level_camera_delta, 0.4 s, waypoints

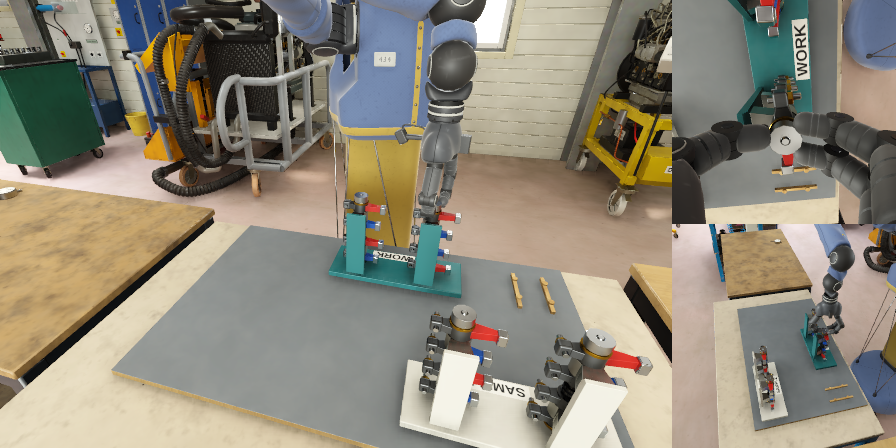R 192 334 624, 2 100 0, 43 -1 90, 19, tips 0 -23 158, 15 17 159, -15 20 160. Base. Camera 525, -1 51 86, 100 1 0

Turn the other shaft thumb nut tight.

R502500501500591500485t500506497i500498499m500496498
